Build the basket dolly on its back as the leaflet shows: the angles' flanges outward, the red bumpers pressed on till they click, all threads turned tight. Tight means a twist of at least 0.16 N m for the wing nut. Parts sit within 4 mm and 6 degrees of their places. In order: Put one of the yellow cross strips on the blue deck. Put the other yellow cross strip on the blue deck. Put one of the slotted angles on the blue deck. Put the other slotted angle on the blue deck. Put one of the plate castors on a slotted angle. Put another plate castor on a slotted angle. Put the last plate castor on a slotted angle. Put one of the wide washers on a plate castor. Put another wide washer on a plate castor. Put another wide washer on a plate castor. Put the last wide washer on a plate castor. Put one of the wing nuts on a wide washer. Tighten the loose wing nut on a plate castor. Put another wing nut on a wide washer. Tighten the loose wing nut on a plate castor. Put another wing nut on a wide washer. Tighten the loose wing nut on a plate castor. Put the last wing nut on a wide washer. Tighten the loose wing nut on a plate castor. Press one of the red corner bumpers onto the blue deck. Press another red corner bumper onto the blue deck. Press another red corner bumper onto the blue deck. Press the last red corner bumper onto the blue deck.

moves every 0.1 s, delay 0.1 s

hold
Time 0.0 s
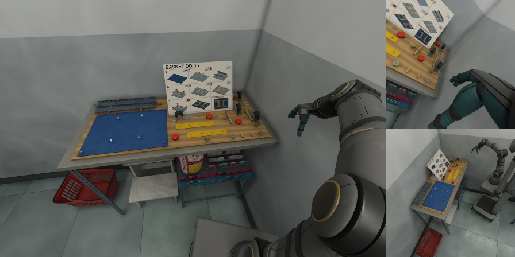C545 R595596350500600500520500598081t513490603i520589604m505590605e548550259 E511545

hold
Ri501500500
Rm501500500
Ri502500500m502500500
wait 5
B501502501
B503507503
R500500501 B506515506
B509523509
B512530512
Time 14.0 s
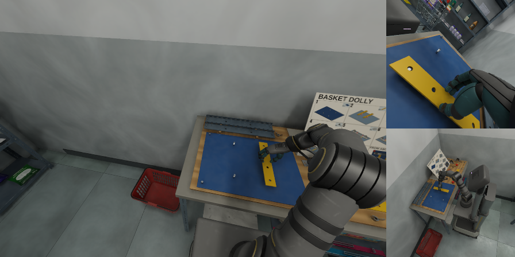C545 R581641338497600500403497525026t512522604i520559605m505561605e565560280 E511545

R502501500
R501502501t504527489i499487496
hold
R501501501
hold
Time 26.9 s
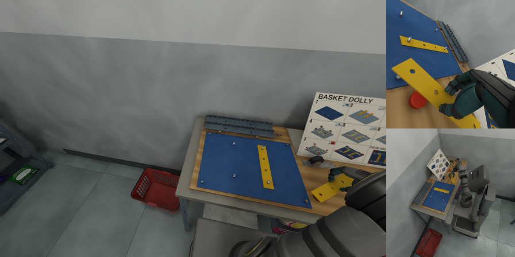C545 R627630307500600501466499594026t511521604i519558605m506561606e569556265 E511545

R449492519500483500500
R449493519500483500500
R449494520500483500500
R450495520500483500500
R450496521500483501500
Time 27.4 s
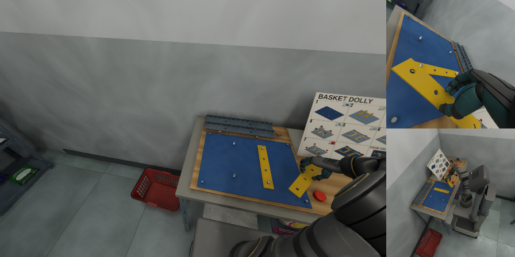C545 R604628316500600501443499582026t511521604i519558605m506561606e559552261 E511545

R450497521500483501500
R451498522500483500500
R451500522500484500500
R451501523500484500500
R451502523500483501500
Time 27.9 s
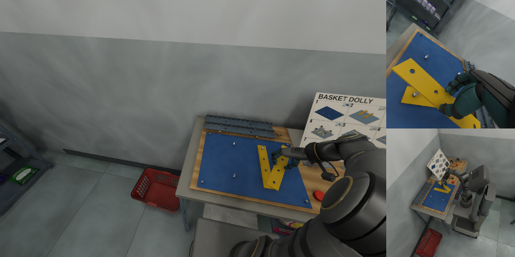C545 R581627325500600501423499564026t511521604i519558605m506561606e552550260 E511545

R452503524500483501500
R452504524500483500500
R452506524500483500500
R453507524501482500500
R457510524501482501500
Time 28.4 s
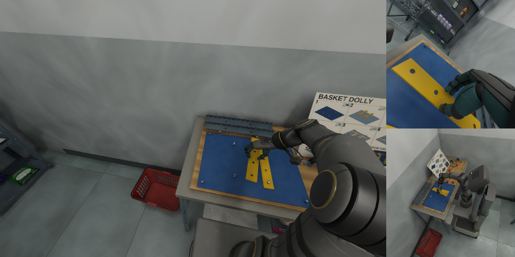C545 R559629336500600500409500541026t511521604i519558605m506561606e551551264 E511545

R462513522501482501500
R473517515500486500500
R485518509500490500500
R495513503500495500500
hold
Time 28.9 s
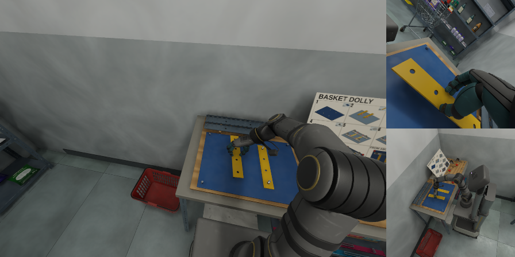C545 R546636343499600500402499520026t511521604i519558605m506561606e553554274 E511545

hold
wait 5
R501499499
hold
hold
hold
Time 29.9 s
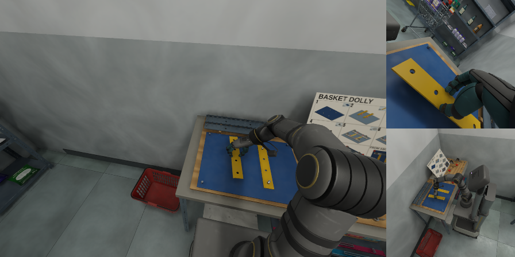C545 R546637343499600501402499519026t511521604i519558605m506561606e553554275 E511545

R501500500500501500500
R501501500501502501500
R501503500501504501500
R501505500501505501500
R500506500501505501500
R500506500500504501500
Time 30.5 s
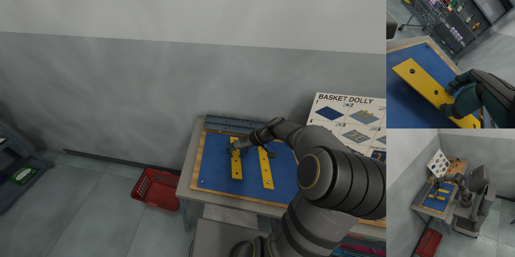C545 R546639343498600502403498523026t511521604i519558605m506561606e553554274 E511545

R500505501
R500503501
R500502500
R501501499
R502501499
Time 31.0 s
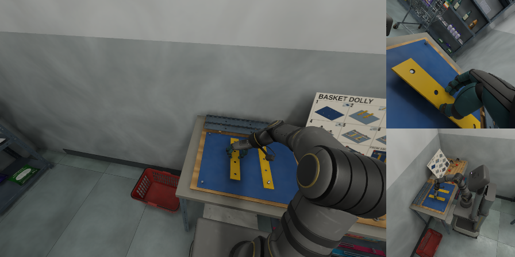C545 R546641344498600502404497527026t511521604i519558605m506561606e554555275 E511545

R502501500
R501501501
R501501502
hold
hold
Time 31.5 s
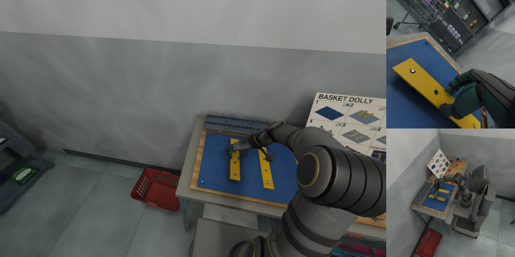C545 R546642344498600502404497527026t511521604i519558605m506561606e554555275 E511545

hold
R501504500
R500509499
R500512499
R500511499
R501507500
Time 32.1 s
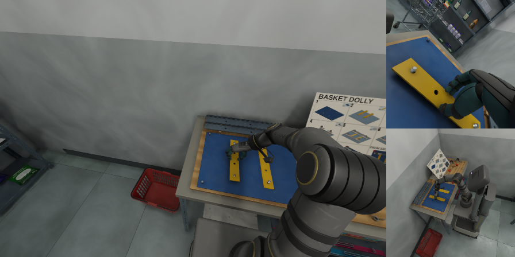C545 R546645343498600502404497527026t511521604i519558605m506561606e555556276 E511545

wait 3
R501500500t504525490i499489497m499486494
Rt503512496i500497499m499494497
Rt502496500i501506500m500503499
R500499500t502490501i501509501m500506500
Rt502488501i501509501m500506500
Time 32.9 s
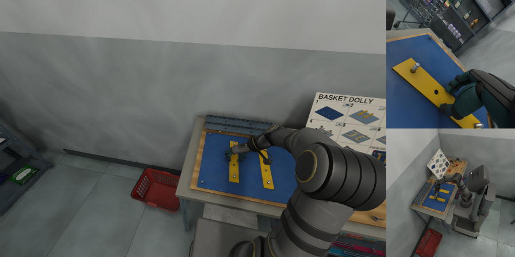C545 R546647344498600502404497527026t511522604i519559605m505562605e555556278 E511545

Rt501488500i500505500
Rt500496500i500501500m500501500
Rt500500499
Rt500502500
hold
R500492501500501500500
R498479502500503500500
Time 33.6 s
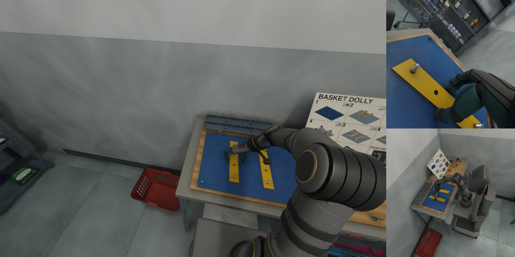C545 R546647344498600502404497527044t513511604i520567606m506567605e555556277 E511545

R491470511500510500500
R480470527500521500500
R476476546500533500500
R482483561500543500500
R497488570499549500500
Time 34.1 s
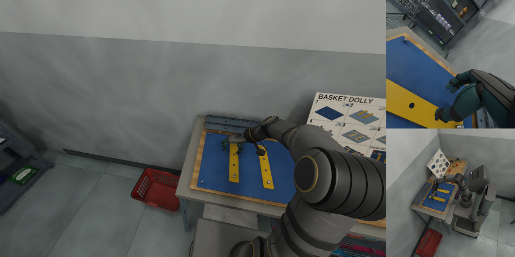C545 R541636352499600502412498548043t513511604i520567606m506567605e551554274 E511545

R514490573500551500500
R529490571500551500500
R541490566500550500500e484519534
R548494559500547500500e482523537
R551501552501544499500
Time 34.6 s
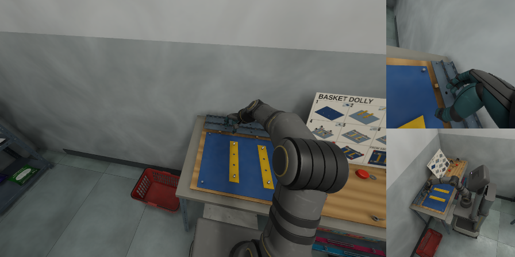C545 R547632382499600500469500595043t513511604i520567606m506567605e547559285 E511545

R544510539501536499500
R529519524501525499500
R515520510500514499500
R507514503
hold
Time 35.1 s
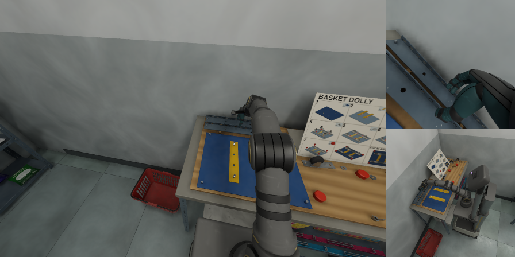C545 R563636398499600500518500598043t513511604i520567606m506567605e542570298 E511545

hold
hold
hold
Rt500505500i500494500m500494500
Rt500511500i500489500m500489500
Rt500508499i499496499m500496499
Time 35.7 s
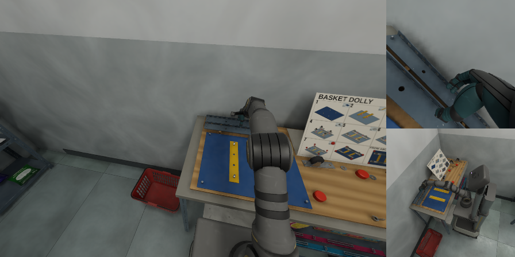C545 R564638398500600500520500598041t513512604i520566606m506566605e541571299 E511545

Rt499500500i500497500m500499500
Rt500502500i500497500m500497500
Rt500507499i500494499m500495499
Rt502521495i499489497m499490497
Rt500501500i500499500m500499500
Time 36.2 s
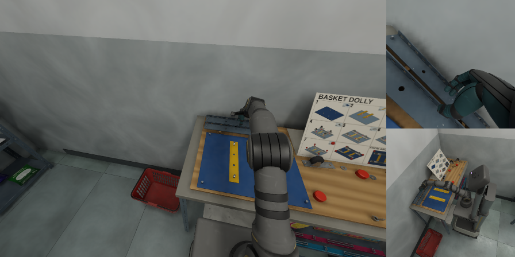C545 R564638398500600500520500598024t513521604i520557605m506558605e541571299 E511545

Rt500505499i500497500m500497500
Rt499491502i500505501m500503502
hold
Rm500503501
R500505499
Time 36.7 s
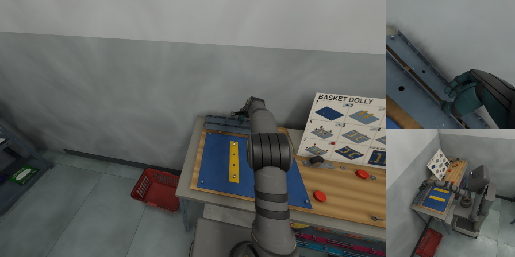C545 R564638398500600500520500598018t513525604i520555605m505555605e541571299 E511545

R499514499
R498520498
R499519499
R500514499
hold
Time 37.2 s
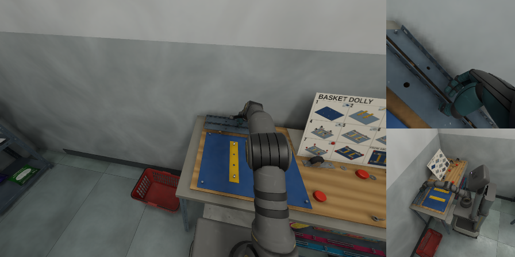C545 R563644398500600500520500598022t513522604i520557605m505557605e541572300 E511545

hold
hold
hold
Rt500504500i500496500m500495500
hold
Rt500504500m500495500
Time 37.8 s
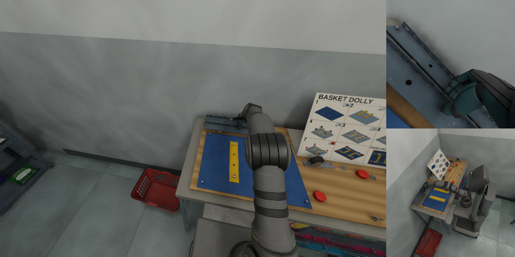C545 R563645398500600500520500598018t513524604i520555605m505554605e541572300 E511545

Rt500503500i500496500m500495500
Rt500503500m500495500
Rt500503500i500496500m500495499
Rt500503500i500496500m500495499
Rt500503500i500496500m500495500
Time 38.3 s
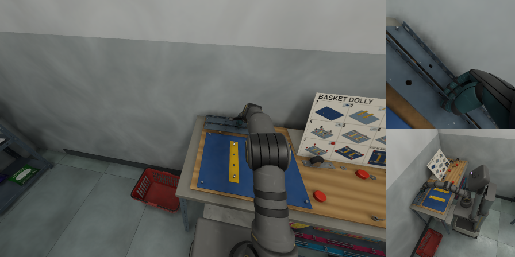C545 R563645398500600500520500598007t513529604i520549605m505547605e541572300 E511545

Rt500503500i500496500m500498500
Rt500504500i500495500m500501500
Ri500495500
Rt500501500i500497500m500499500
Rt502519491i498490495m499489495
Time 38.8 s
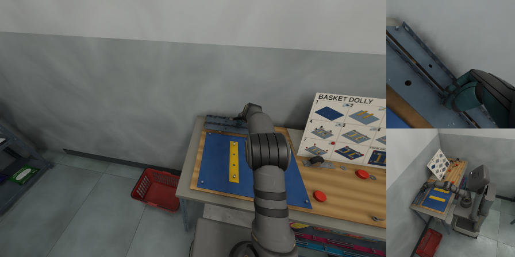C545 R563645398500600500520500598001t513532605i520544606m505546605e541572300 E511545

Rt506537476i495481489m498480488
Rt509545461i493475483m498476482
R501499500501500500500
Rt509544462i493475483m497476482
hold
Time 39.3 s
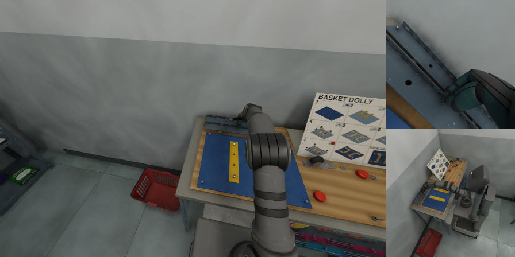C545 R563645398500600500520500598000t513535603i519543605m505543604e541572300 E511545

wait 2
R500495500
R500489500
R500480500
R502473498
R506472492499500500500
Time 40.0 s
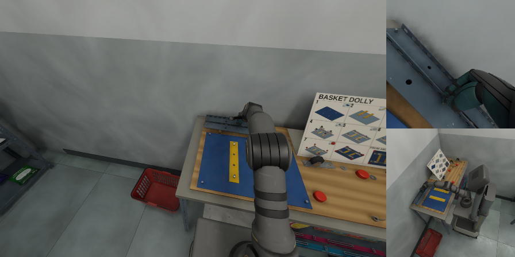C545 R563643398500600501520499598000t514534603i520543605m505542604e541571299 E511545

R511472485498500500500
R515480473
R516487462498500501500
R513492453498500501500
R508493450498500501500
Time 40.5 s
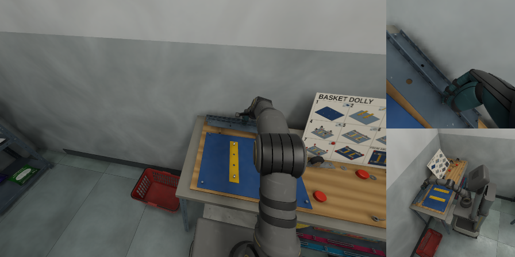C545 R567634389500600499520501598000t514534603i520543605m505542604e543564292 E511545

R504498453
R501503461498499500500
R500511475
R500516487
R500513496
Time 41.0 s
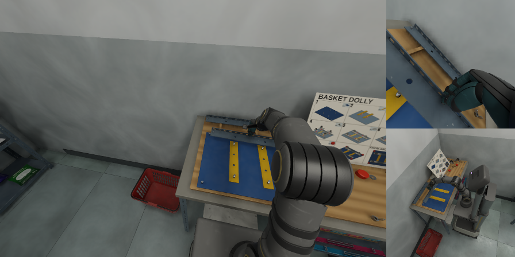C545 R569634371499600497519503598000t514534603i520543605m505542604e544555278 E511545

R501506499
hold
hold
hold
R500499500498499501500
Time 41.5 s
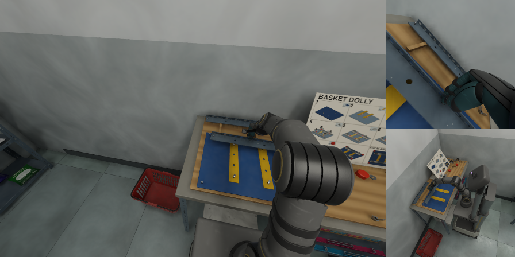C545 R569638370500600497519503598000t514534603i520543605m505542604e544555279 E511545

R500501500498498501500
R501503501498497501500
R501505501498496501500
R501504501
R501502501
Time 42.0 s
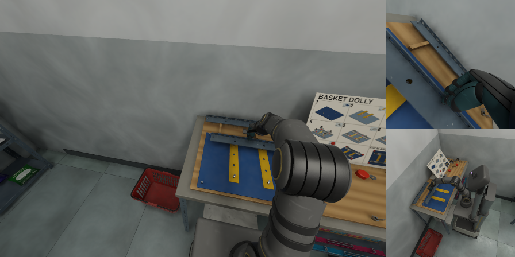C545 R569640370499600495516506599000t514534603i520543605m505542604e545556280 E511545

R500501500
hold
R500500498t508544462m497478483
R501500498
R502500499
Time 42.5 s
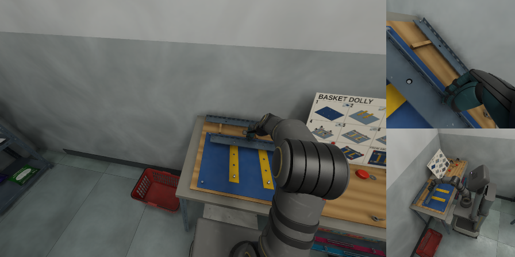C545 R569641370498600494515506599000t514534603i520543605m505542604e546557281 E511545

R502500500
hold
hold
hold
R501502500
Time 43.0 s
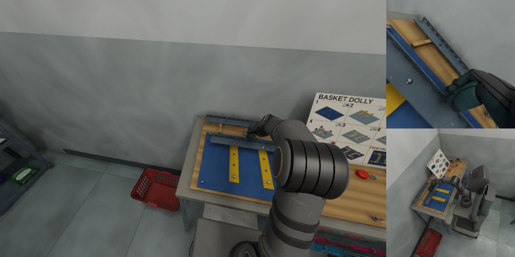C545 R570642370498600494515506599000t514534603i520543605m505542604e546557281 E511545

R500506500
R500509500
R500508500
R500505499
hold
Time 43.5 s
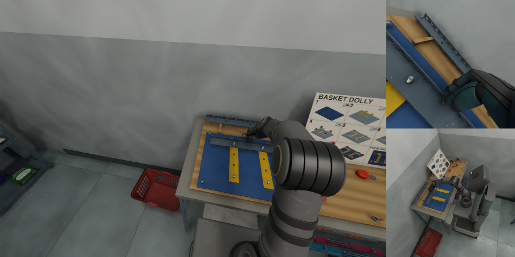C545 R569646370498600494515506599000t514534603i520543605m505542604e546558283 E511545

hold
R500499500499500500500
hold
hold
R500501500500500500500t504538474i495480488m498482488
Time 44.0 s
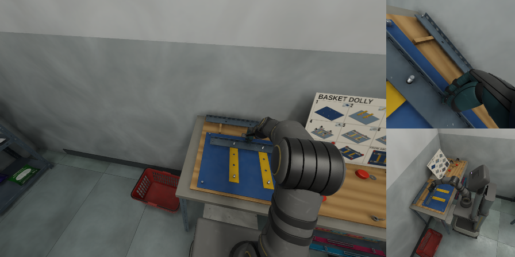C545 R569646370499600494515507599000t514534603i520543605m505542604e546558283 E511545

Rt501515494i498493497m499494497
Rt500499500i500501500m500501500
Rt501499500i500501500
Rt500499500i500502500m501502500
Rt500499500i500502500m500502500
R501500500t500495500i500506500m500507500
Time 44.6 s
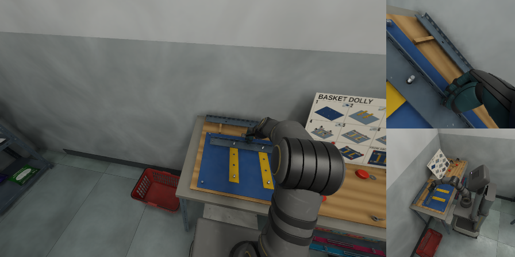C545 R569646370499600494515506599001t513531604i520545605m505544605e546558283 E511545

Rt500493500i500507500m500508500
Rt500492500
Rt499495500
Rt499500500
hold
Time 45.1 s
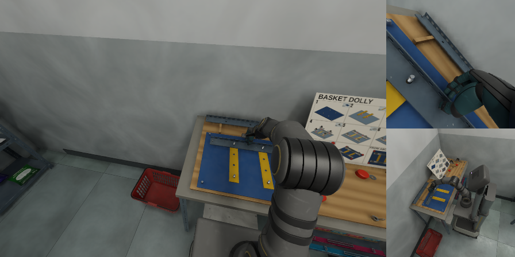C545 R569646370499600494515506599016t513524604i520552605m506553605e546558283 E511545

R500497500
R500488500
R501479503
R504479516502500500500
R507486532503501500500
R507494552505501499500
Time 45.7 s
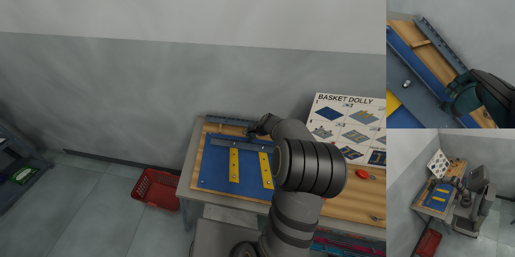C545 R570641372499600494515506599015t512525604i520552605m506553605e546557282 E511545

R506497565507502499500
R501495572510502498500
R496491572512503498500
R489487561513503497500
R485487547513503498500
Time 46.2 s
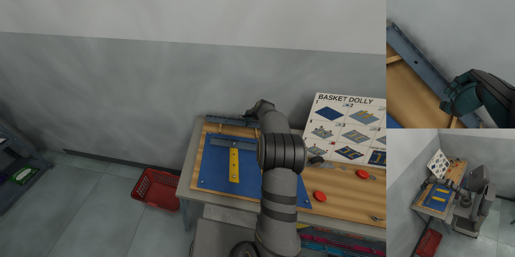C545 R571638399501600505518495598015t512525604i520553605m506553605e546571299 E511545

R487497529511502498500
R492508515507502499500
R497511505504501499500
Rm500503501
hold
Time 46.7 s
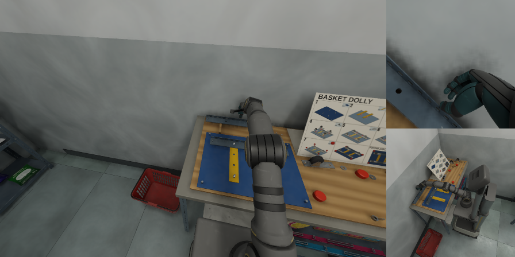C545 R567637413504598519521481596014t512525604i520553605m505550604e543578305 E511545

Rm500504501
Rm500504501
R501502501m500505501
R500511501499499500500
R499520501m500506501
R500523502498499501500
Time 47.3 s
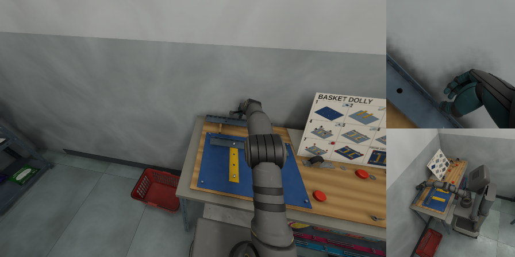C545 R566638413504598520520479596014t512525604i520553605m505552605e543578305 E511545

R501519501m501506501
R502512501
R501507502
Rm500505501
hold
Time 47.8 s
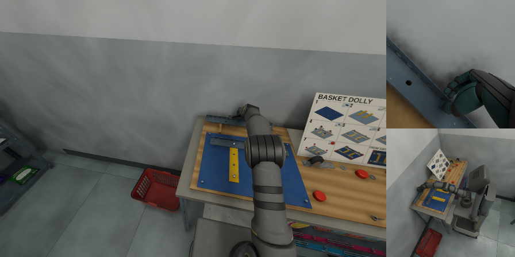C545 R566645413504598520520480596015t512525604i520553605m506553605e544580306 E511545

hold
Rt500504500i500496500m500497500
Rm500496500
Ri500495500m500495500
Rt500503500i500495500m500495500
Rt500503501i500495500m500495500
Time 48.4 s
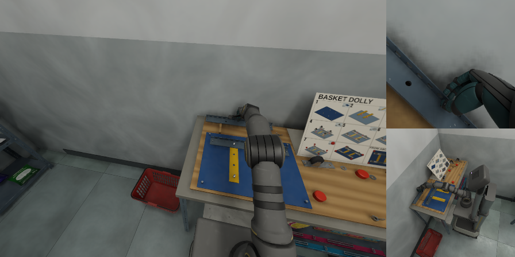C545 R566645413504598519520480596007t512529604i520549605m505548605e544580306 E511545

Ri500495500m500495500
Rt500503501i500496500m500499500
Rt500505500i500500499
R501502499t501511496i499494497m499494497
Rt504531482i495483491m498483490
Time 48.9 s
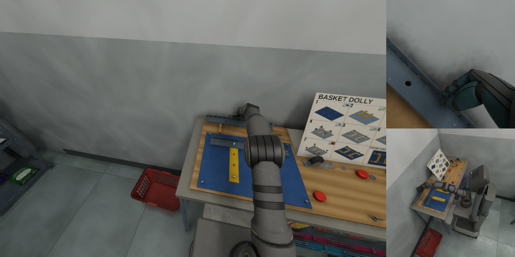C545 R566645413503598519520481596000t513532605i520545606m505545606e544580306 E511545

Rt508543465i493474485m497475482
Rt509545460i491473483m497474480
Ri491473482
Rt509543462i491472482
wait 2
R500495500
R500489500
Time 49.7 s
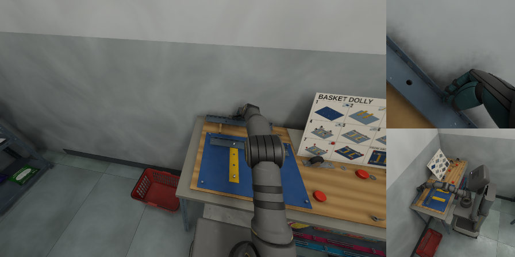C545 R566645413503598519520481596000t513536603i520544606m505544605e544580306 E511545

R500477498e494492495
R500466493
R498459481500499499500
R496456467500498500500t510545461
R495459456500497500500
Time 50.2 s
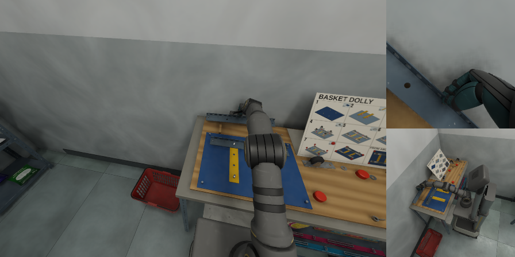C545 R566636410503598518519481596000t513534604i520542605m505543605e542575302 E511545

R494464449500497500500
R493470446499496500500
R493473444499495500500
R493475443499494500500
R493477442499494500500
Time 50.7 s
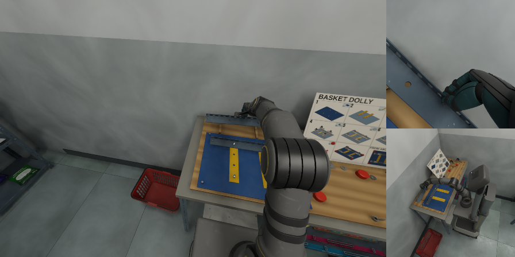C545 R563621389503598519514481597000t513534604i520542605m505542605e542557282 E511545

R493478442498493501500
R494479442498492501500
R494481442498491500500
R495482442498489500500
R494482442498487500500
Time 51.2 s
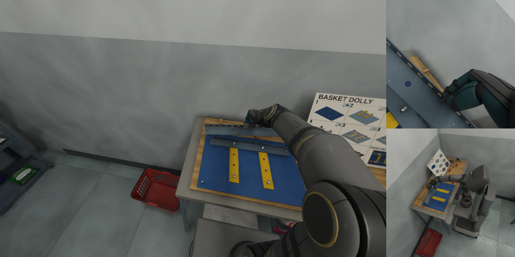C545 R559612363500598519503481598000t513534604i520542605m505542605e545549255 E511545

R495483441498485500500
R495484441498482500500e513513443
R495485442498479500500e515517447
R496486444497475500500e517519455
R497488448497472499500t509545460m497477482
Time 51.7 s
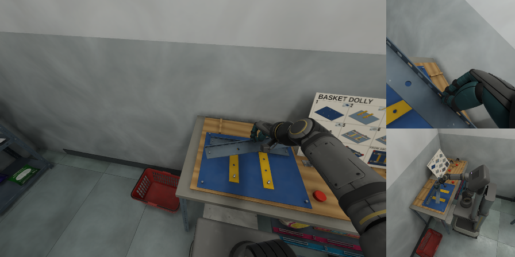C545 R556606337496599517479483596000t513534604i520542605m505542605e550553229 E511545

R498491455497470499500
R499494462497470499500
R500496470497469499500
R501497476497469499500
R501499481497469498500
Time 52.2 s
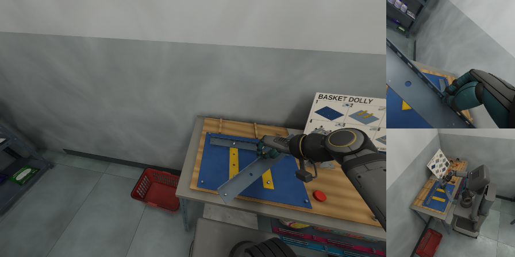C545 R555603317491599511440486579000t513534604i520542605m505542605e558559218 E511545

R501500485498470498500
R501502489498470498500
R502502492498470498500
R502504494499469498500
R502504495499470498500
